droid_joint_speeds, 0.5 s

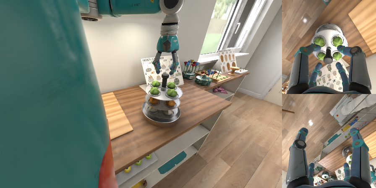R joints 92 33 -49 93 98 -115 -8, 412 -73 505, 0 0 -100, 0 100 0, 126, tips 0 -73 123, 72 0 123, 0 72 123, -72 0 123. L joints 50 78 -50 115 -98 87 -133, 413 375 302, 8 3 -100, -100 1 -8, 60, tips 0 36 123, 36 0 123, 0 -37 123, -36 0 123. Torso joints 611. Base. Head 60 32. Camera 121 78 427, 42 74 -53, 87 -50 0

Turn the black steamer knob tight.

[0.00, 0.00, 0.00, 0.00, 0.00, 0.00, 0.00, 0.00, 0.000, 0.000, 0.000, 0.000, 0.000, 0.000, 0.000, 0.000, 0.000, 0.000, 0.000, 0.000, -0.05, 0.03, 0.05, 0.54, -0.18, 0.04, 1.15, 0.53, 0.000, 0.000, 0.000, 0.000, 0.000, 0.000, 0.000, 0.000, 0.000, 0.000, 0.000, 0.000, 0.000, 0.000, 0.000, 0.000, 0.00, 0.00]
